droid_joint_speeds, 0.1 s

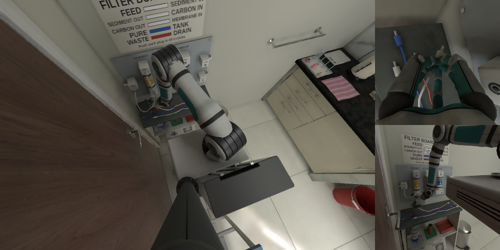R joints -20 67 103 -30 -34 116, 613 277 91, 50 48 -72, 49 -84 -22, 7, tips 0 -11 145, 10 -3 145, 6 8 145, -6 11 146, -13 -6 145. Torso joints 893. Base. Camera -4 171 1013, 34 -12 -93, -31 -95 0

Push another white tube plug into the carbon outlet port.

[0.09, -0.36, 0.54, 0.72, -0.15, -0.17, 1.00, 0.000, 0.000, 0.000, 0.000, 0.000, 0.000, 0.000, 0.000, 0.000, 0.000, 0.000, 0.000, 0.000, 0.000, 0.000, 0.000, 0.000, 0.000, 0.00]
